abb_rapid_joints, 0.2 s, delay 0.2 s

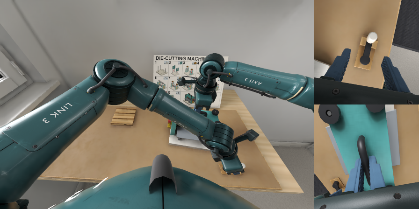R joints 83 40 -84 104 -95 94 162, 447 -153 161, 0 0 -100, 99 -14 0, 11. L joints 91 -19 -114 89 -105 36 -149, 276 -267 81, 0 -53 -85, -100 -4 2, 56. Torso joints 458. Base. Camera 111 2 538, 71 2 -71, 3 -100 0
T_ROB_R: MoveAbsJ [83.0,39.8,-83.6,104.3,-94.6,93.5,162.3], vmax, fine, tool0;
T_ROB_R: g_MoveTo 11.3;
T_ROB_L: MoveAbsJ [91.2,-19.0,-114.2,89.0,-104.7,35.5,-149.3], vmax, fine, tool0;
T_ROB_L: g_MoveTo 56.1;
Set_torso [457.7];
Set_base [0.0,0.0,0.0];

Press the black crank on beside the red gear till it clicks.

T_ROB_R: MoveAbsJ [82.8,40.1,-83.6,104.5,-94.7,93.1,162.2], vmax, fine, tool0;
T_ROB_R: g_MoveTo 0.0;
T_ROB_L: MoveAbsJ [89.3,-19.8,-113.8,87.5,-105.6,37.1,-152.7], vmax, fine, tool0;
Set_torso [460.0];
